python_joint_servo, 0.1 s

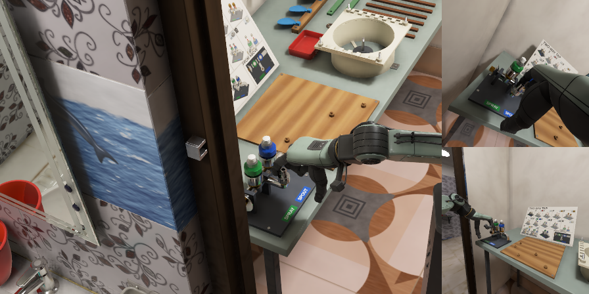R joints -98 -18 120 -31 -61 41, 106 410 82, 11 20 -97, 45 86 23, 67, tips 20 -1 149, 19 118 149, 8 53 89, -13 48 80. Torso joints 789. Camera -1084 283 1347, 71 18 -68, 15 -98 -10
arm.servo_j([-1.718, -0.315, 2.087, -0.543, -1.070, 0.715])
arm.gripper.move(0.067)
arm.move_thumb(0.020, -0.001, 0.149)
arm.move_index(0.019, 0.118, 0.149)
arm.move_middle(0.008, 0.053, 0.089)
arm.move_ring(-0.013, 0.048, 0.080)
torso.move(0.789)

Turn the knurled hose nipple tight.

arm.servo_j([-1.719, -0.320, 2.089, -0.548, -1.072, 0.723])
arm.gripper.move(0.052)
arm.move_index(0.018, 0.109, 0.151)
